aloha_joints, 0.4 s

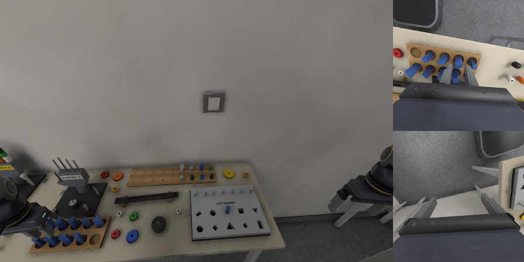R joints 20 1 -30 97 -13 67 -35, 268 -526 153, 0 0 -100, 19 98 0, 110. L joints 23 7 -17 108 -16 54 -28, 315 462 84, 0 0 -100, -5 100 0, 30. Torso joints 411. Base. Camera 58 -8 659, 79 -8 -60, -9 -100 0
[0.395, 0.123, -0.302, 1.877, -0.287, 0.939, -0.492, 0.27, 0.349, 0.022, -0.519, 1.692, -0.229, 1.170, -0.609, 1.00, 0.411, 0.000, 0.000, 0.000]

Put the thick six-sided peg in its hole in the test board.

[0.396, 0.130, -0.301, 1.881, -0.287, 0.929, -0.502, 0.27, 0.348, 0.022, -0.519, 1.691, -0.229, 1.170, -0.609, 1.00, 0.411, 0.000, 0.000, 0.000]
